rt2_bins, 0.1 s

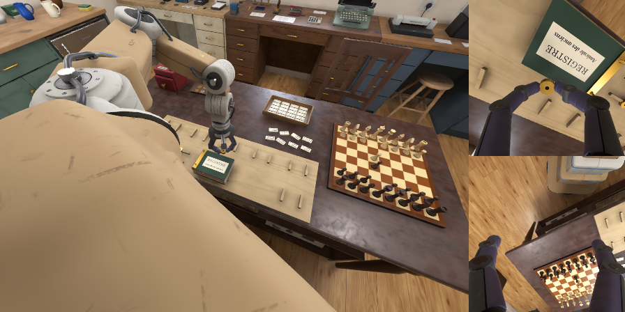R 325 -248 351, 0 0 -100, 0 100 0, 126, tips 0 -74 146, 0 74 147. L 264 391 94, -1 0 -100, -89 46 1, 17, tips 0 18 146, 0 -16 146. Base. Head 52 56. Camera 62 57 632, 34 44 -83, 79 -62 0

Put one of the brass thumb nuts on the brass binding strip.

0 128 128 128 128 128 128 0 128 128 128 128 128 128 118 140 127 128 127 167 250 128 128 128 128 128 128 128 128 128 128 128
